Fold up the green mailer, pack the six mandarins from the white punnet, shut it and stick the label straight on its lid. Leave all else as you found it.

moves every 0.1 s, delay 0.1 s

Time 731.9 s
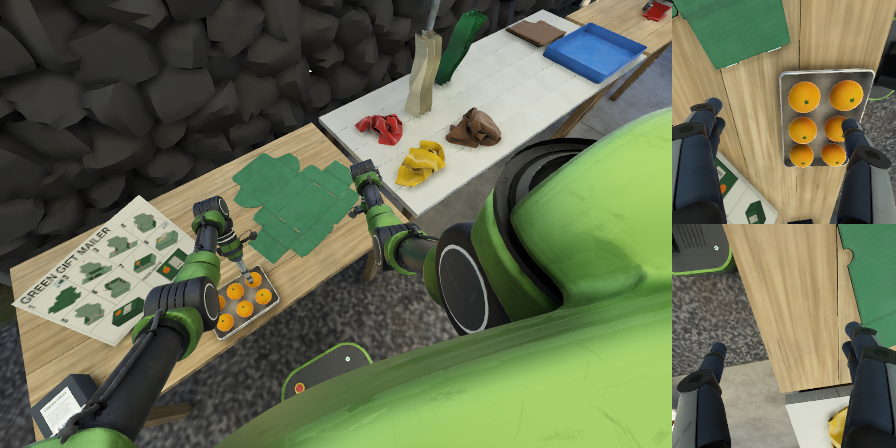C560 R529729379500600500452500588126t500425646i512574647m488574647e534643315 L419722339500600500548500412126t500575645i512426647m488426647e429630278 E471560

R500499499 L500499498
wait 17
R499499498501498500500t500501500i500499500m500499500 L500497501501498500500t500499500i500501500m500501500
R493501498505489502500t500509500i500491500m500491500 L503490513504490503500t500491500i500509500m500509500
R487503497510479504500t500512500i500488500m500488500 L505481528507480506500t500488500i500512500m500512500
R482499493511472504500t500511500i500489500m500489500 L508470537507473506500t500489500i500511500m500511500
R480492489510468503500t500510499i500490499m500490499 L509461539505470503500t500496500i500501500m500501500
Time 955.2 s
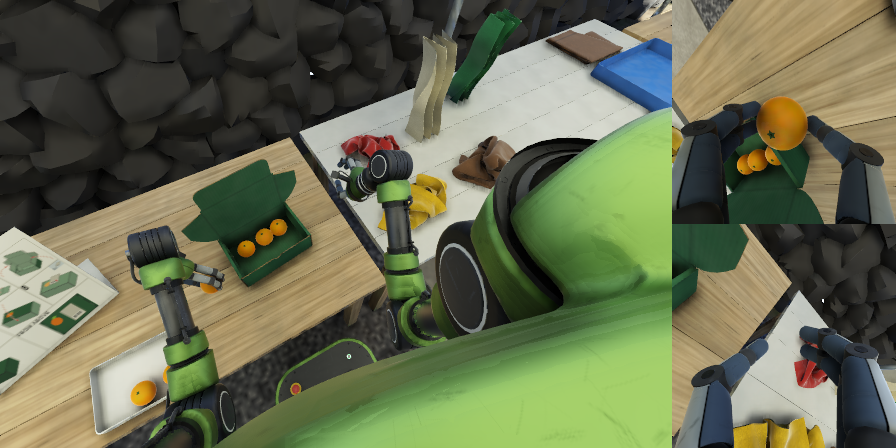C560 R503661384463555574532432566034t500474646i512525646m488525647e541655276 L415685313537593493408538513048t500532645i512467647m488466646e437652239 E471560

L541502551489515502500
L538512545487511501500
L527521529490507501500
L516524513
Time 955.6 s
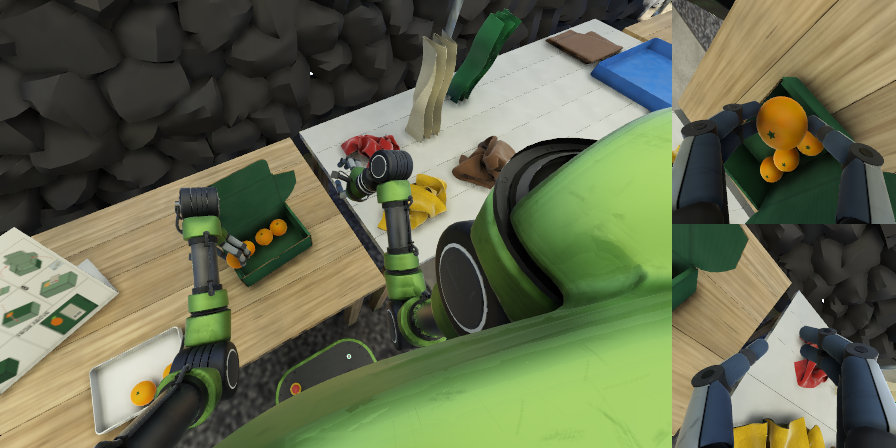C560 R503661384463555574532432566034t500474646i512525646m488525647e540655276 L428686329532591475410538523048t500532645i512467647m488466646e438647255 E471560

L506527501499501500500
R500498497500500500500 L503527497
L501528496
L502528497
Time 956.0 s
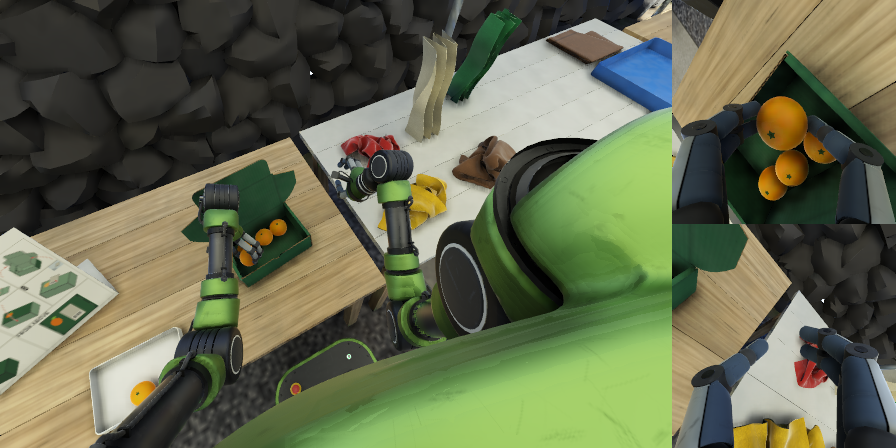C560 R503661383462555574532432566034t500474646i512525646m488525647e540655276 L432696332531590470411539524048t500532645i512467647m488466646e440645259 E471560

R500500500 L502528497
L502525497
L501516497
hold
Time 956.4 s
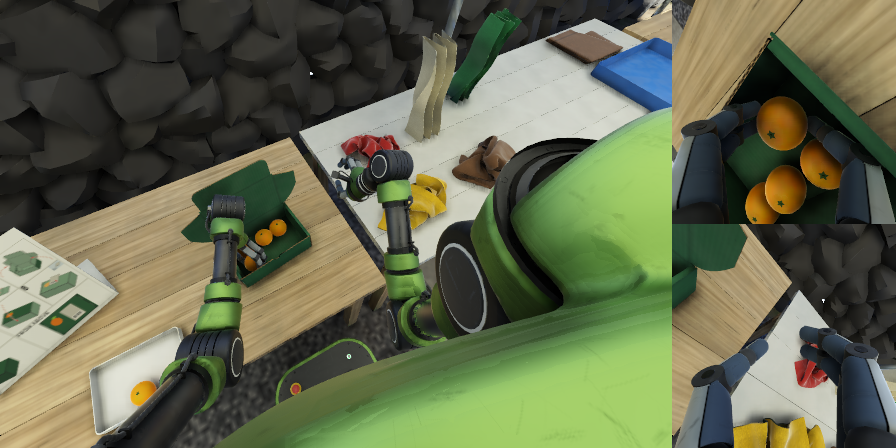C560 R503661384462556574532433567034t500474646i512525646m488525647e540655276 L433707331531590470411539524048t500532645i512467647m488466646e440645257 E471560

hold
hold
L500500499t500493499i500506499m500506500
Lt500497500i500502500m500502500
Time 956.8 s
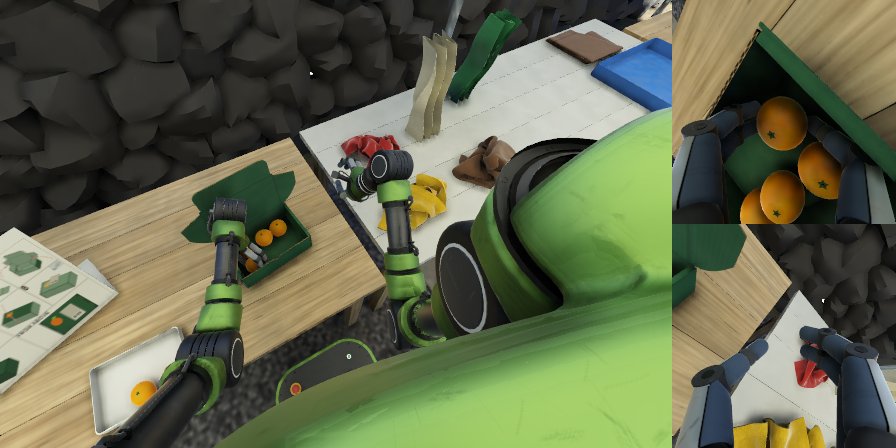C560 R503661384462555574532433567034t500474646i512525646m488525647e541655276 L433708331531590470411539524048t500532645i512467647m488466646e440645257 E471560

Lt500501500i500499500m500499500
Lt500502500i500498500m500498500
Lt500503500i500497500m500497500
Li500497500
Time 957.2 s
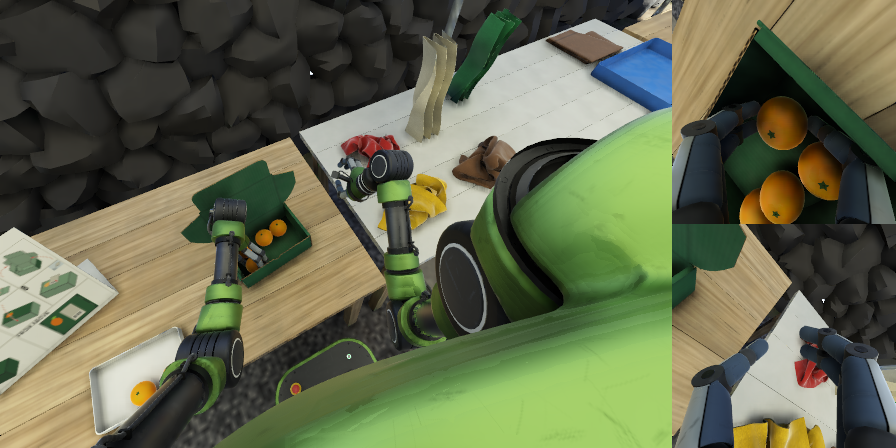C560 R503661384462555574532433567034t500474646i512525646m488525647e540655276 L433708331531590470411539524051t500534645i512466647m488465647e440645257 E471560

Li500496500
Lt500501500m500500499
Li500496500
Lt500502500i500496500
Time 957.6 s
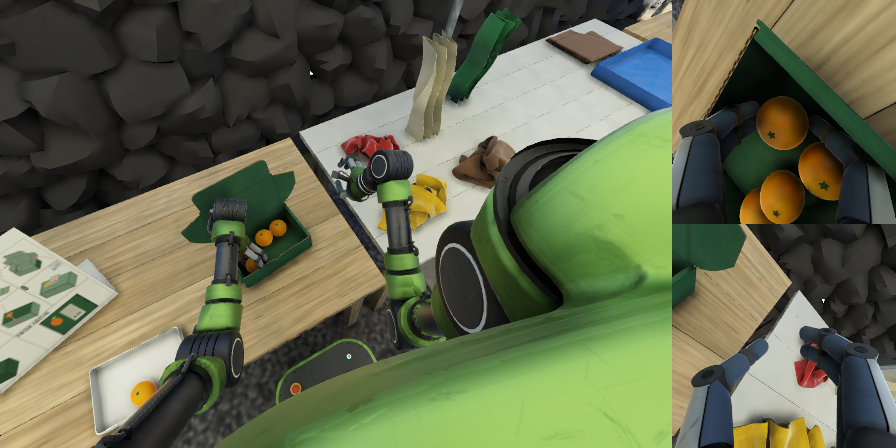C560 R503661384462555574532433567034t500474646i512525646m488525647e540655276 L433708331531590470411539524054t500535645i512465647m488463647e440645257 E471560

L500498498t500502499i500495499
L499487499
L498474500i500496500m500500501
L497465502
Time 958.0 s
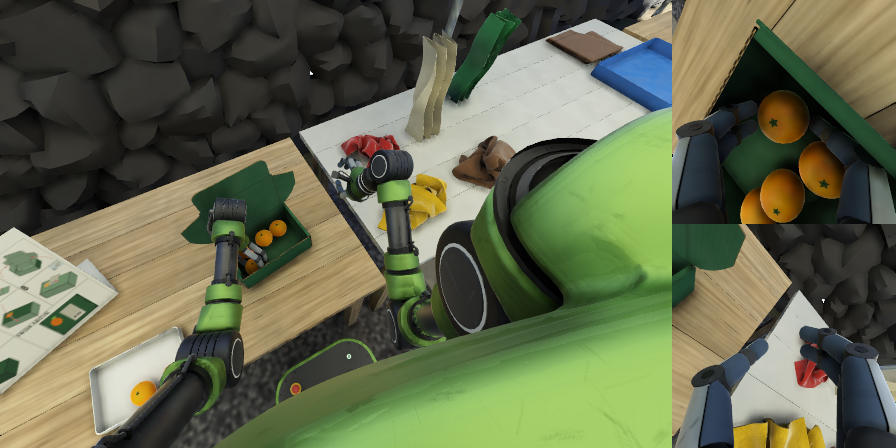C560 R503661384462555574532433567034t500474646i512525646m488525647e540655276 L433707331531590470411539524057t500537645i512462646m488463646e440646257 E471560

L497462502i500501500
L496462502
L497463502t500500501i500503500
L497474501t500501501
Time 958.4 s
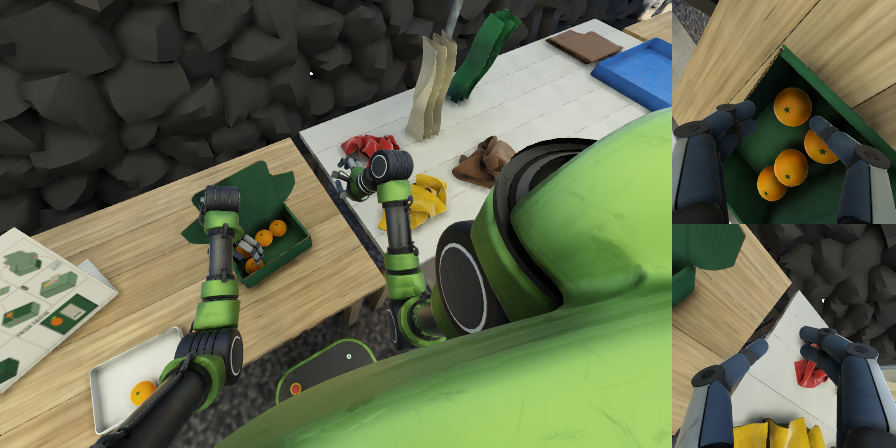C560 R503661384462555574532433567034t500474646i512525646m488525647e540655276 L432694332531590471411539524058t500537644i512461646m488463647e440645259 E471560

L499486500
hold
L500499499
hold
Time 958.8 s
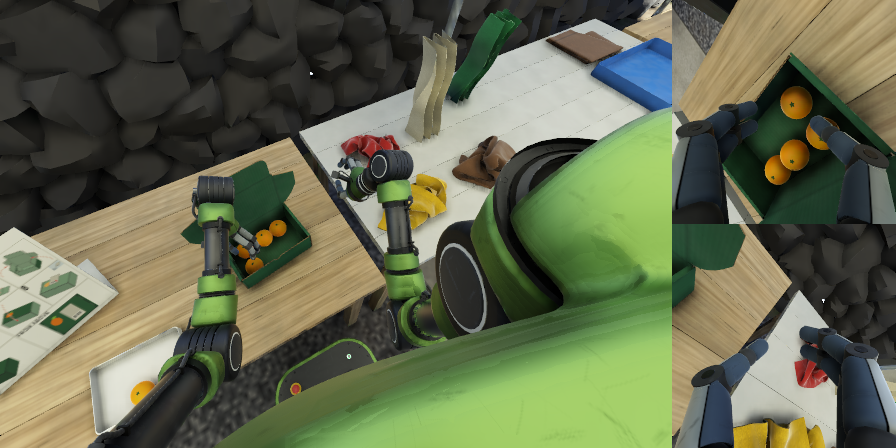C560 R503661384462555574532433567034t500474646i512525646m488525647e540655276 L431687333531590470411539524058t500538645i512463646m488463647e439644260 E471560

hold
hold
L483499481502501503500t500508500i500492500m500492500
L466498462503501505500
L456501445502501505500
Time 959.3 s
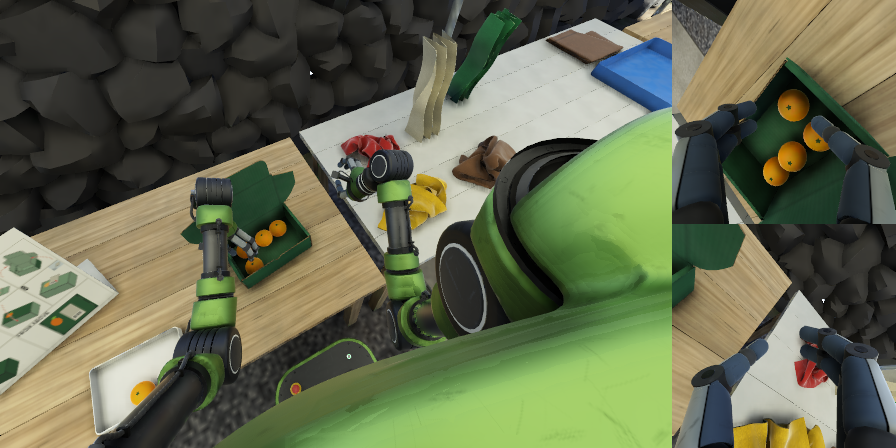C560 R503661383462556574532433567034t500474646i512525646m488525647e540655276 L428687329529591471410537525064t500542645i512460647m488460647e439645258 E471560

L456504440500500503500
L458506439498499502500
L459505440497498502500m500499500
L460504440496498502500
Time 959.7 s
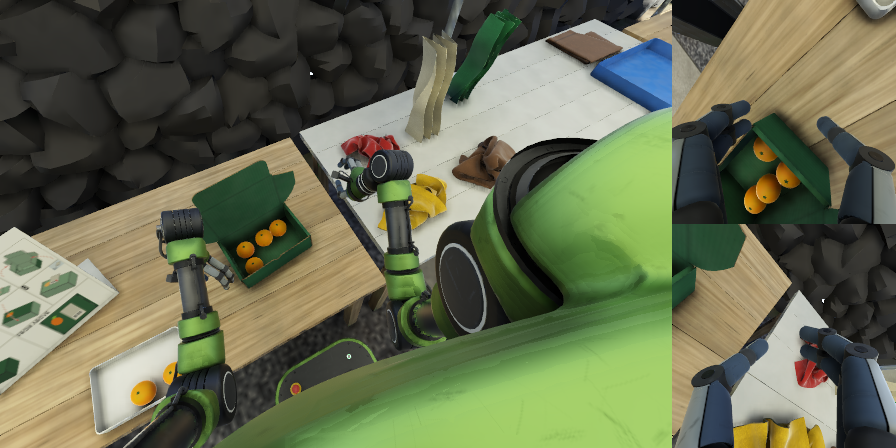C560 R503661384462555574532433567034t500474646i512525646m488525647e541655276 L411689307526592471409533524073t500546645i512455646m488456647e438652238 E471560

L460503439496498502500
R500499499 L460502438496497501500
L460502438496496501500
L460502438496497502500
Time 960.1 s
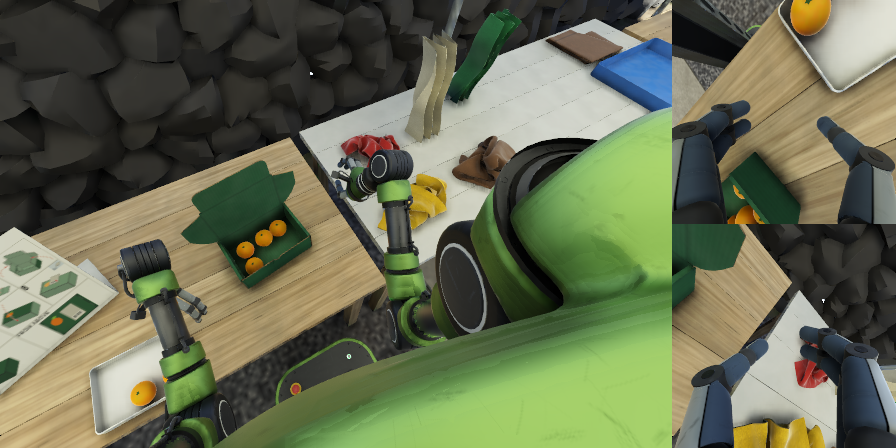C560 R503661384462555574532433567034t500474646i512525646m488525647e540655276 L398690287526591469408533520073t500546645i512455646m488455647e439654228 E471560

L460502439496497502500
L461501439496497503500
L462500438496497503500
L463499437495498503500
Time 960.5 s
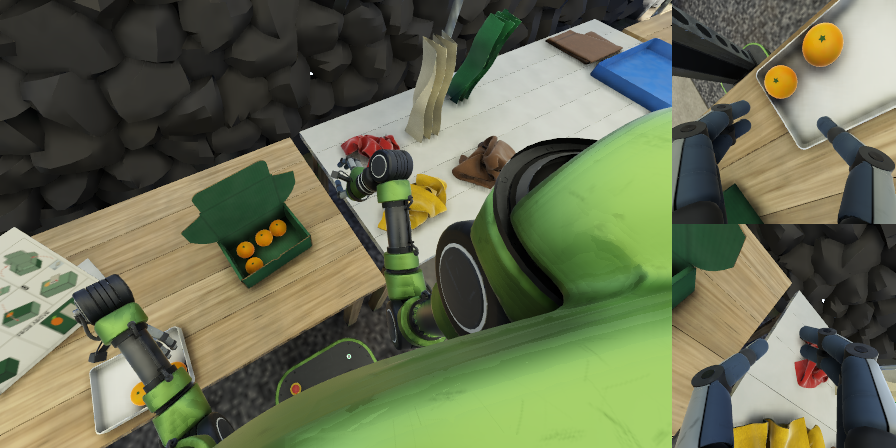C560 R503661384462555574532433567034t500474646i512525646m488525647e541655277 L382690263525590466406532514073t500546645i512455646m488455647e442655219 E471560

L466498440495498502500
L477498458496499502500
hold
hold
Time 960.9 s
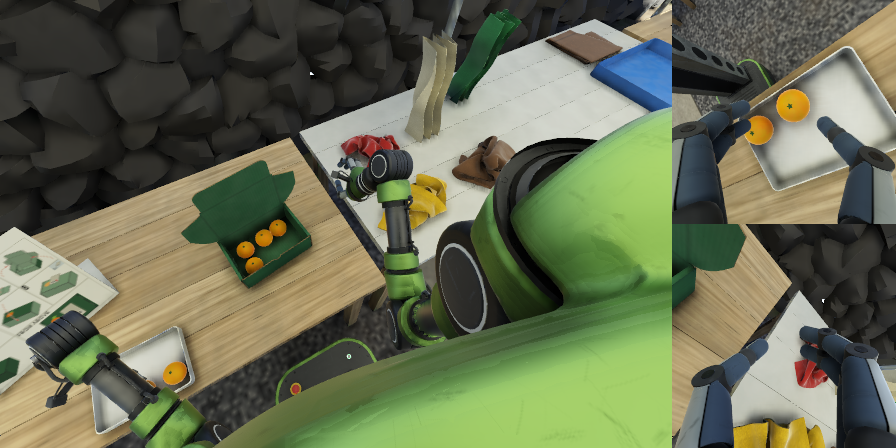C560 R503661384462555574532432567034t500474646i512525646m488525647e541655277 L373690247525589463405531511073t500546645i512455646m488455647e444655217 E471560

hold
L500500500
L500502499
L501511497498499501500
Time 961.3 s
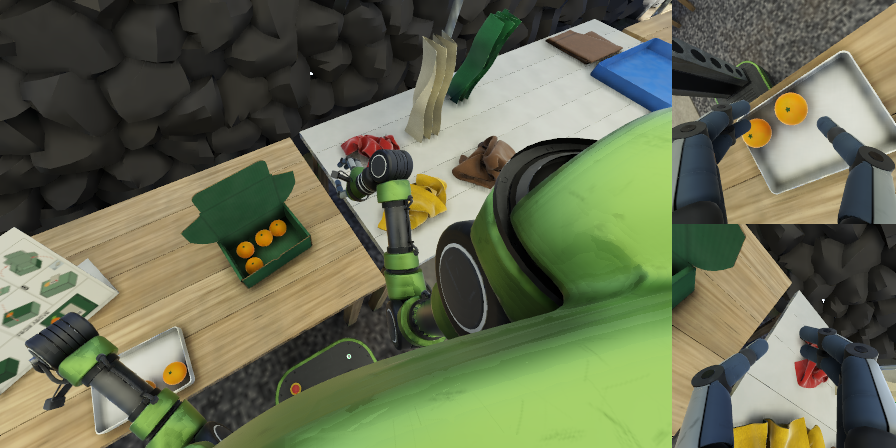C560 R503661384462555574532433567034t500474646i512525646m488525647e540655277 L372690246524589462405530511073t500546645i512455646m488455647e444655217 E471560

L503523495496497501500
L505531494494496502500
L505534494494496502500
L504534493494496503500
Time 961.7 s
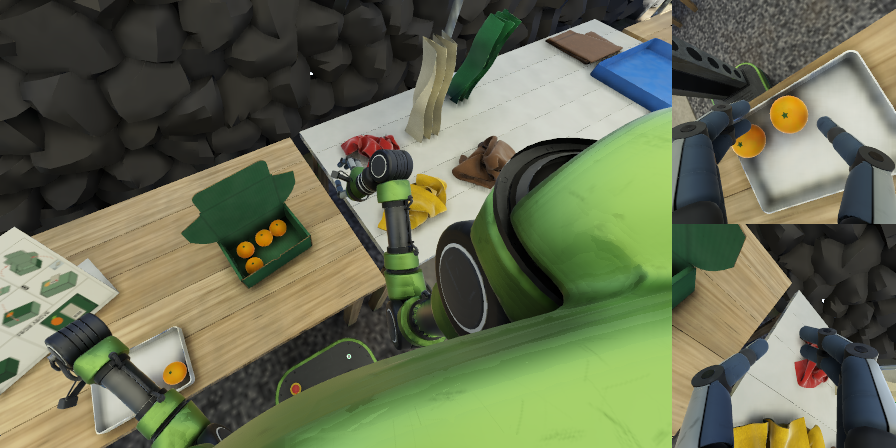C560 R503661384462555574532433567034t500474646i512525646m488525647e541655277 L373700245524587457404529505073t500546645i512455646m488455647e445655216 E471560

L504532493494496502500
L503522495496497502500
hold
hold
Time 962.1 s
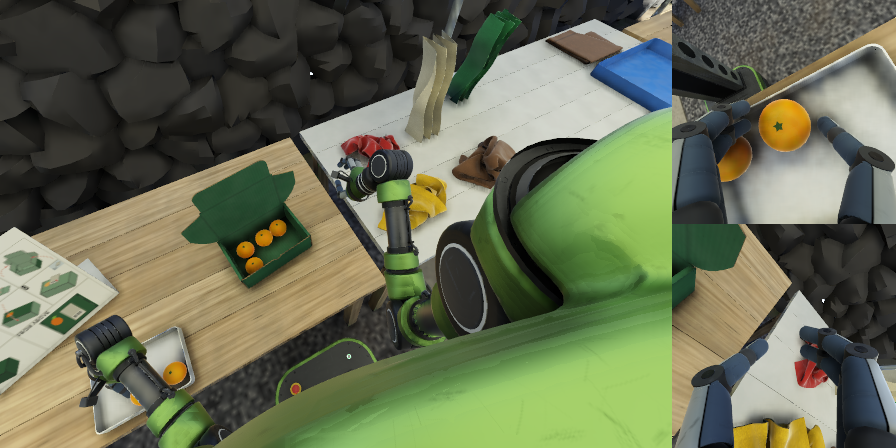C560 R503661384462555574532433567034t500474646i512525646m488525647e541655277 L374708243524585453404527500073t500546645i512455646m488455647e446655216 E471560

hold
Lt500495500i500504500m500504500
Lt500488500i500512500m500512500
Lt500488500i500512500
Lt500488500i500512500m500512500
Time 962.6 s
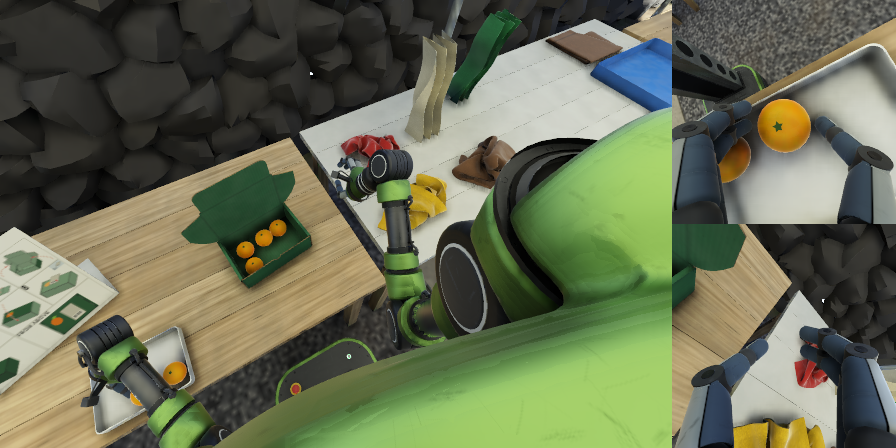C560 R503661384462555574532433567034t500474646i512525646m488525647e541655277 L374708243524585453404527500060t500539645i512461646m488461647e446655215 E471560

Lt500488500i500512500m500512500
Lt500499500i500501500m500501500
Lt500496499i500501500m500504499
Lt500492498i500504499m500506498
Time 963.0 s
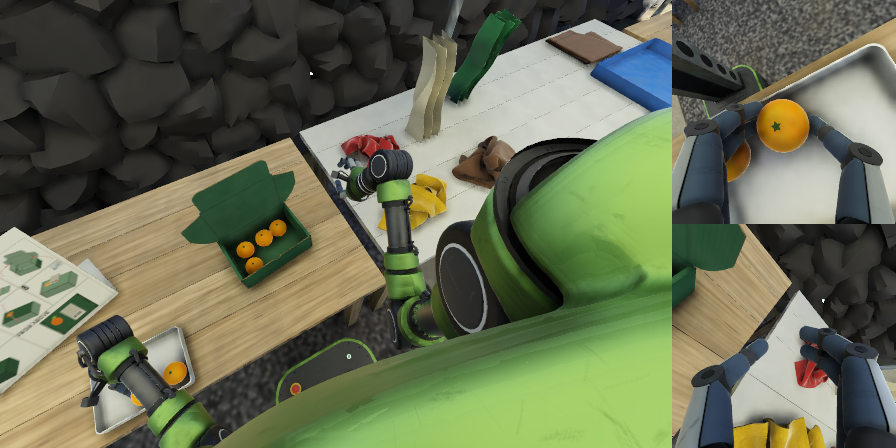C560 R503661384462555574532432567034t500474646i512525646m488525647e541655277 L374708243524585453404527500049t500534646i512468647m488467647e446655215 E471560

Lt500490498i500506499m500508498
Lt500489498i500508498m500510498
L501497499
L500484501
